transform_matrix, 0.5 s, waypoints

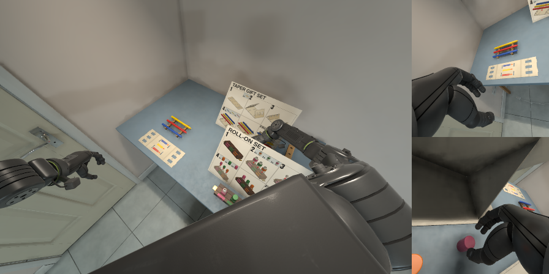R 383 -433 55, 0 0 -100, 24 97 0, 35, tips 13 16 104, 20 64 105, 5 64 105, -8 34 55, -18 33 50. L 423 241 320, 0 0 -100, -94 33 0, 36, tips 13 -15 104, 20 -63 105, 6 -63 105, -8 -34 55, -18 -32 50. Base. Camera 119 -28 759, 53 -22 -82, -38 -92 0
right matrix: -0.970 0.243 -0.002 0.383 0.243 0.970 0.002 -0.433 0.002 0.002 -1.000 0.055; gripper: 0.035; thumb: 0.013 0.016 0.104; index: 0.020 0.064 0.105; middle: 0.005 0.064 0.105; ring: -0.008 0.034 0.055; little: -0.018 0.033 0.050
left matrix: -0.335 -0.942 0.001 0.423 -0.942 0.335 0.001 0.241 -0.001 0.000 -1.000 0.320; gripper: 0.036; thumb: 0.013 -0.015 0.104; index: 0.020 -0.063 0.105; middle: 0.006 -0.063 0.105; ring: -0.008 -0.034 0.055; little: -0.018 -0.032 0.050
base: 0.000 0.000 0.000

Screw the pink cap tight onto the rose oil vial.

right matrix: -0.970 0.243 -0.002 0.382 0.243 0.970 0.001 -0.434 0.002 0.000 -1.000 0.027; gripper: 0.033; thumb: 0.013 0.017 0.104; index: 0.020 0.063 0.105; middle: 0.005 0.063 0.105; ring: -0.009 0.034 0.055
left matrix: -0.333 -0.943 0.000 0.423 -0.943 0.333 0.002 0.241 -0.002 0.001 -1.000 0.320; little: -0.017 -0.032 0.050
